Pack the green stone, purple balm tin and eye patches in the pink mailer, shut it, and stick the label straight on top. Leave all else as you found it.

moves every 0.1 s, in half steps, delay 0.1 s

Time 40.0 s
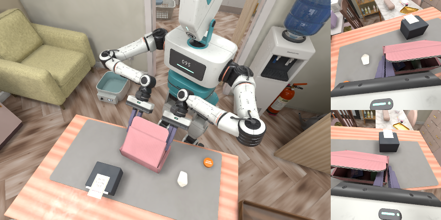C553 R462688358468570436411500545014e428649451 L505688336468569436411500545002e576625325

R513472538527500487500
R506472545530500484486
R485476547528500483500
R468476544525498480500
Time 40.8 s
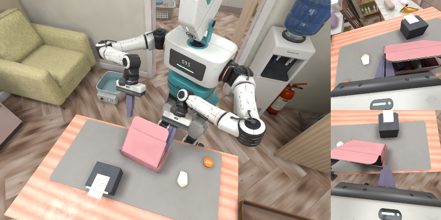C553 R463672374493591460410512542000e424637457 L505688336468569436411500545002e576625325

R580448461508492466500
R586466447505492466500
R587484440505492466500
R583500438505492469500
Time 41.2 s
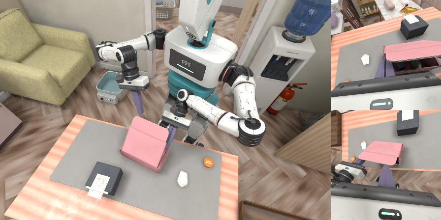C553 R479660367520591465413533538000e428634445 L505688336468570436411500545002e576624325

R567510448503494475500
R548514466501496482500
R524518484500498489500
R508524494 L499500499500500500512
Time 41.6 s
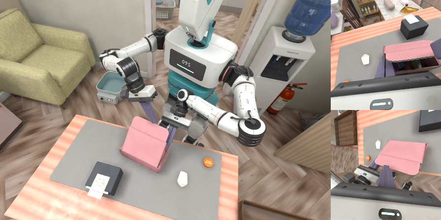C553 R494661356539587470420548535000e435638434 L505688336468570436411500545002e576624325

R499518499
hold
hold
hold
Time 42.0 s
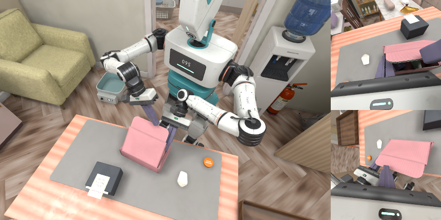C553 R495664356541586469421550534000e435641434 L505688336468570436411501545008e576624325

hold
L500498503
L507490515508500497500
L516480527518500493500
